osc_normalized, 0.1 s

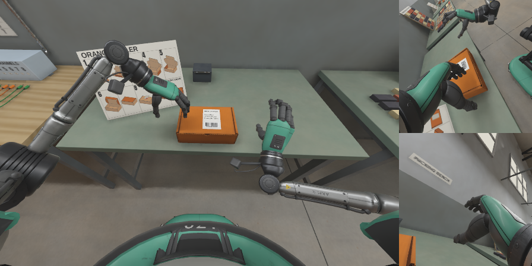R 438 -226 1012, 96 -14 -24, 21 -20 96, 83, tips 15 -3 125, 21 96 126, 4 96 125, -13 96 122, -28 97 106. L 454 100 1001, 0 1 -100, -6 100 1, 83, tips 15 2 124, 21 -95 125, 4 -96 125, -13 -96 122, -28 -97 106. Base. Head 0 48. Camera 112 0 1337, 61 0 -79, 0 -100 0

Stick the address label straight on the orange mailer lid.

[0.000, 0.000, 0.000, 0.000, 0.000, 0.000, -0.74, 0.000, 0.000, 0.000, 0.000, 0.000, 0.000, 0.000, 0.000, 0.000, 0.000, 0.000, 0.000, 0.000, 0.000, 0.000, -0.003, 0.025, 0.009, 0.000, 0.000, 0.000, -0.72, 0.000, 0.000, 0.000, 0.000, 0.000, 0.000, 0.000, 0.000, 0.000, 0.000, 0.000, 0.000, 0.000, 0.000, 0.000, 0.000, 0.000, 0.000, 0.000, 0.000]
